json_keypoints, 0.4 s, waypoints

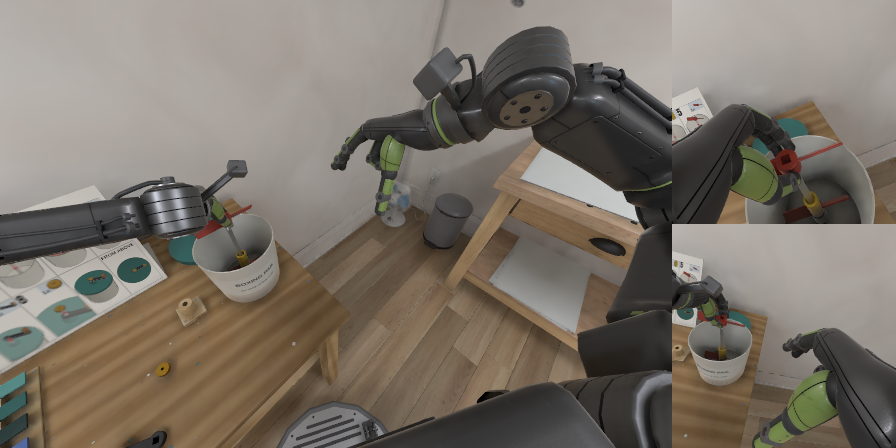R 394 -136 396, 0 39 -92, 95 28 12, 96, tips 15 -12 123, 24 105 124, 6 106 125, -10 40 66, -22 39 59. L 537 129 250, 31 -20 -93, -85 -50 -17, 21, tips 15 -27 124, 23 -63 125, 6 -63 125, -10 -43 56, -22 -42 51. Base. Camera 102 -21 622, 68 -18 -71, -25 -97 0
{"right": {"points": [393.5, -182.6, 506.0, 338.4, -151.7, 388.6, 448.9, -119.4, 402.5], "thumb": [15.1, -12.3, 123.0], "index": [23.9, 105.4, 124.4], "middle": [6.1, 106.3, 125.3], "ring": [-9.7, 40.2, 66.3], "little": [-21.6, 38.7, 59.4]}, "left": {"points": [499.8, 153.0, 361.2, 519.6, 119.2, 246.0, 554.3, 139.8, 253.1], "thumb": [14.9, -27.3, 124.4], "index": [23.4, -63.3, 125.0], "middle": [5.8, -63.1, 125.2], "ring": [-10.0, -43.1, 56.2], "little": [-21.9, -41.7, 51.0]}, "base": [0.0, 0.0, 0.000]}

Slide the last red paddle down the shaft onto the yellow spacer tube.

{"right": {"points": [393.6, -182.6, 505.9, 338.6, -151.8, 388.5, 449.1, -119.4, 402.5], "thumb": [14.9, -12.0, 123.1], "index": [23.1, 105.6, 124.3], "ring": [-9.6, 40.4, 66.5], "little": [-21.5, 38.7, 59.3]}, "left": {"points": [500.3, 152.4, 349.7, 526.3, 122.2, 235.8, 548.5, 135.5, 240.3], "thumb": [15.9, -43.3, 120.2], "index": [22.5, -57.6, 123.3], "middle": [6.3, -54.5, 122.4], "ring": [-10.2, -42.5, 55.9], "little": [-21.6, -41.7, 50.9]}, "base": [-0.1, 0.0, 0.000]}
